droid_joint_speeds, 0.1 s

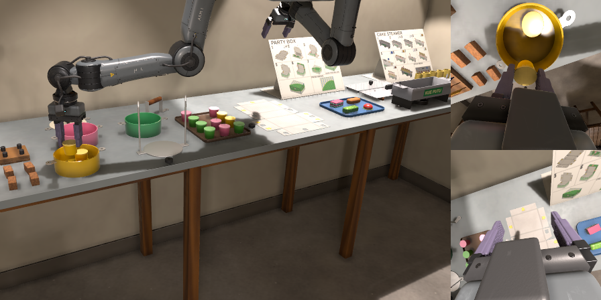R joints -4 1 -1 125 4 -86 -3, 490 -246 1138, 56 0 -83, 0 -100 0, 94. L joints 0 6 84 82 -18 -88 -93, 107 665 908, 0 0 -100, -46 -89 0, 43. Torso joints 651. Base. Camera -1246 771 1469, 83 -39 -41, -40 -91 4

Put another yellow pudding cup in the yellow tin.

[0.00, 0.00, 0.00, 0.00, 0.00, 0.00, 0.00, 0.00, -0.03, 0.01, -0.06, -0.14, 0.03, 0.14, 0.03, 0.58, -0.001, 0.000, 0.000, 0.00]
